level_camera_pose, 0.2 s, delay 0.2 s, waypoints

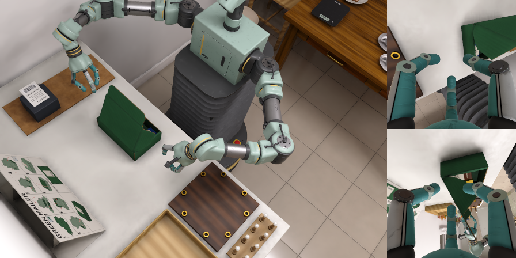R -278 1306 919, 35 85 -39, 94 -32 12, 48, tips 0 -32 147, 27 16 146, -28 16 147. L 66 1311 619, -41 88 24, -83 -47 31, 47, tips 0 32 147, 27 -16 147, -27 -16 147. Base. Camera 1489, 10 86 49, 99 -11 0
R431827480535585461594468512048t500500500i500500500m500500500 L516828405459588524417453531047t500500500i500500500m500500500 B500500500

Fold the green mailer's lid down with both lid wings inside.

R431827479 L515828406459588524417453531047 B500499500
